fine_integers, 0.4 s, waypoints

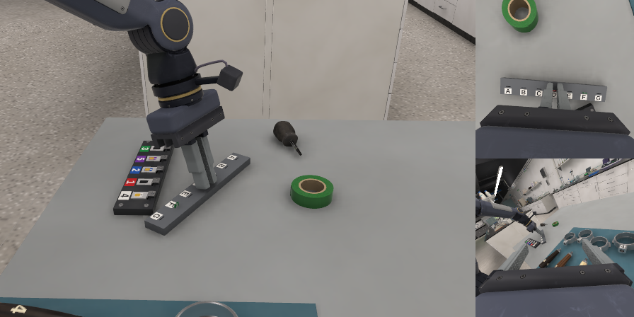R 385 -40 191, 47 86 -19, 79 -50 -36, 110. L 462 434 25, 27 -9 -96, -33 -94 0, 8. Camera 633 -112 383, -19 85 -49, 98 22 0
38518,-3961,19056,-18134,-6653,-11930,11000,46159,43446,2491,30207,-5125,4346,809

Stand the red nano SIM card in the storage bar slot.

38452,-3935,19044,-18126,-6658,-11939,11000,46163,43440,3291,30145,-5092,4498,1309
